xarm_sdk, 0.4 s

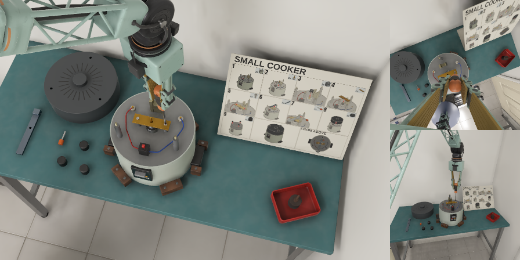R 723 -454 1119, 1 -2 -100, -50 -87 1, 32. Base. Camera 168 -679 2141, 43 10 -90, 24 -97 0
arm.set_servo_cartesian([723.5, -453.9, 1118.5, 179.4, -1.2, -29.7])
arm.set_gripper_position(152)
base.move(0.0, 0.0, 0.0)

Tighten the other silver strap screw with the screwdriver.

arm.set_servo_cartesian([724.7, -452.6, 1115.5, 179.1, -0.9, -67.5])
arm.set_gripper_position(2)
base.move(0.0, -0.1, 0.0)
